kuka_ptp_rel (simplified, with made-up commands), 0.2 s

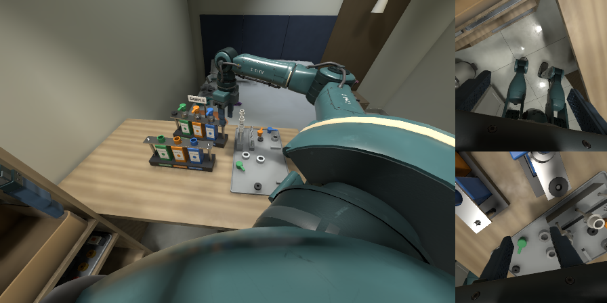R joints 87 69 -83 88 -90 94 4, 469 -432 204, 1 1 -100, 25 -97 -1, 53. L joints 155 26 -132 120 -39 67 -120, 334 112 331, 0 0 -100, 0 -100 0, 110. Torso joints 414. Base. Head -45 45. Camera 87 -58 544, 50 -50 -71, -71 -71 0

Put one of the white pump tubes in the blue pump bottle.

R: PTP_REL {A1 -0.53, A2 4.59, A3 0.53, A4 -0.19, A5 -0.06, A6 0.04, A7 -1.91}
